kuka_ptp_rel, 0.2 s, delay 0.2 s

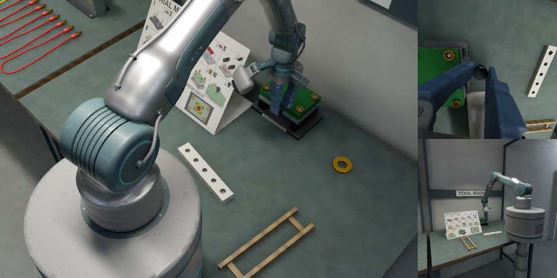R joints -8 63 87 -7 37 -62, 601 59 144, -11 -9 -99, -96 26 9, 27. Torso joints 438. Base. Camera -178 -449 1156, 43 44 -79, 71 -70 0

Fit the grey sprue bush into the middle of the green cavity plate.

PTP_REL {A1 0.16, A2 4.30, A3 -10.25, A4 2.98, A5 5.96, A6 -7.07}
GRIP(18.9)
